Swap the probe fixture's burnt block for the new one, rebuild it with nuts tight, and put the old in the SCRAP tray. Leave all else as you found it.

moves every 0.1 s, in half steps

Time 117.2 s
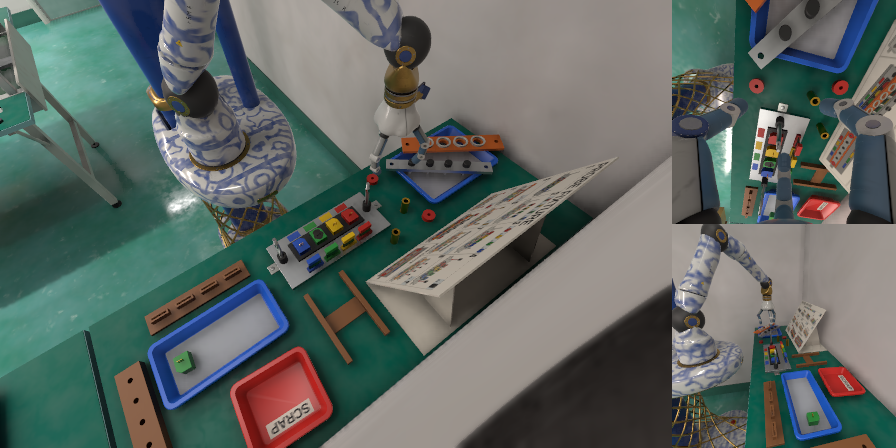C558 R524631373501600500532500405090t500446647i546527647m454527647e457527388

R416496438499486502500
R416496438499484502500
R416496438499484502500
R416498436499484502500
R418500439499484502500
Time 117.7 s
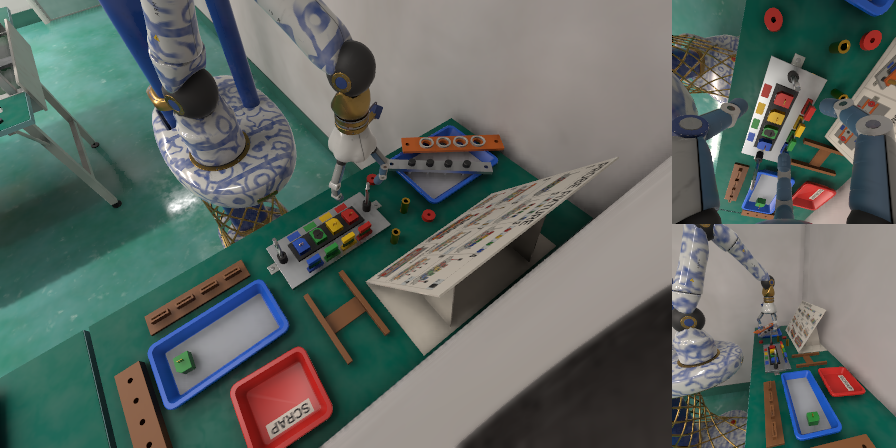C558 R501630357501600500545500411090t500446647i546527647m454527647e442521386

R420506439499486502500
R421516442499486502500
R428532448499486502500
R442544456499490502500
R464544473499494502500
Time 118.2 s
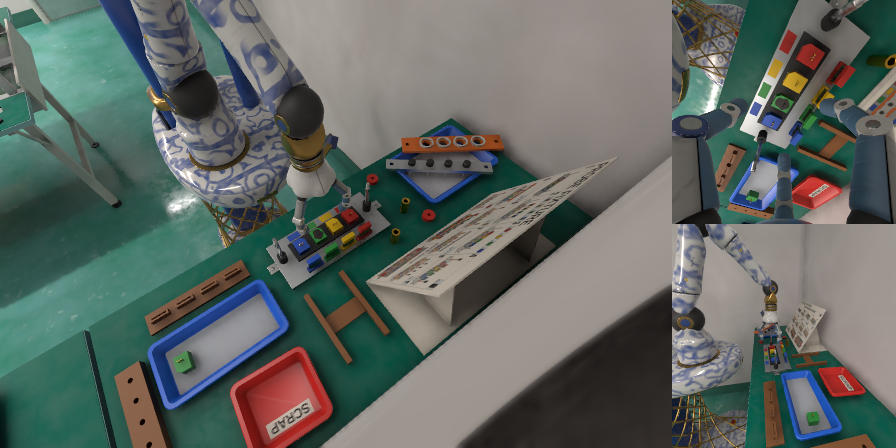C558 R482638343500600501555500417090t500446647i546527647m454527647e437520383

R482538489
R495520496
R498506499
R500500500
hold
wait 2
